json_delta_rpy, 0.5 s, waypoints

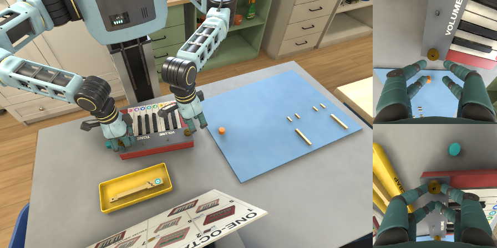R 489 -182 64, 3 10 -99, -95 31 0, 17, tips 19 -17 130, 19 16 130, -19 5 127, -19 -5 127. L 541 37 89, 1 16 -99, -100 3 0, 30, tips 18 24 131, 19 -23 131, -19 -23 131, -19 23 131. Base. Camera 922 -153 630, -57 24 -79, 45 89 -5

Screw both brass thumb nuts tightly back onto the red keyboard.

{"right": {"position": {"x": 4.5, "y": -2.9, "z": 0.3}, "rotation": {"roll": 0.1, "pitch": -0.3, "yaw": -17.6}, "grip": 0.02, "thumb": {"thumb_x": 0.1, "thumb_y": 26.5, "thumb_z": -13.6}, "index": {"index_x": 0.0, "index_y": -38.8, "index_z": -25.9}, "middle": {"middle_x": 0.0, "middle_y": -27.6, "middle_z": -20.8}, "ring": {"ring_x": 0.0, "ring_y": 28.5, "ring_z": -20.7}}, "left": {"position": {"x": -0.2, "y": 0.0, "z": 0.1}, "index": {"index_x": 0.0, "index_y": -0.4, "index_z": 0.1}, "middle": {"middle_x": 0.0, "middle_y": 0.2, "middle_z": 0.0}, "ring": {"ring_x": 0.0, "ring_y": -0.2, "ring_z": 0.0}}, "base": {"forward": 0.0, "left": 0.1, "turn_left": 0.0}}
